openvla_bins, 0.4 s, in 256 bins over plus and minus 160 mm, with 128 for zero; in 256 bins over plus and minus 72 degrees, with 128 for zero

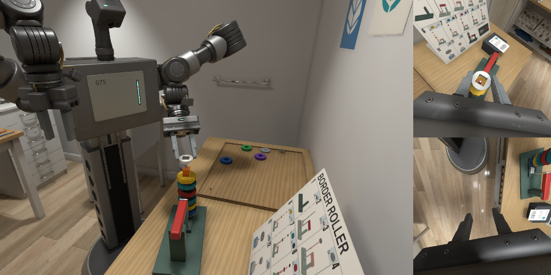R -365 -6 571, -1 92 40, 100 4 -6, 45. L -61 52 671, 19 91 -38, -96 10 -25, 40. Camera 1377, 1 -92 -40

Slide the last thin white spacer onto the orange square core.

128 128 128 128 128 128 104 128 136 131 128 128 128 70
